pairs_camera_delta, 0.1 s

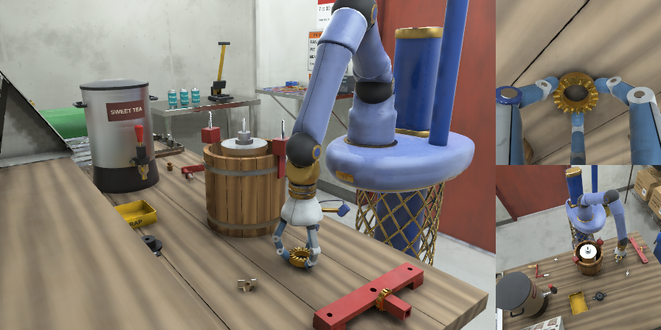R 121 206 862, 2 95 31, -61 26 -75, 51, tips 0 -37 146, 28 16 146, -27 15 146. Base. Camera 1266, -2 -95 -31

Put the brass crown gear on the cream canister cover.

position x=-9 y=-26 z=-6 rotation rx=-2.3 ry=+0.5 rz=+1.9 grip=-15 thumb thumb_x=+0 thumb_y=+21 thumb_z=-7 index index_x=-27 index_y=-16 index_z=-13 middle middle_x=+27 middle_y=-14 middle_z=-13 | base forward=+0 left=+0 turn_left=+0.0
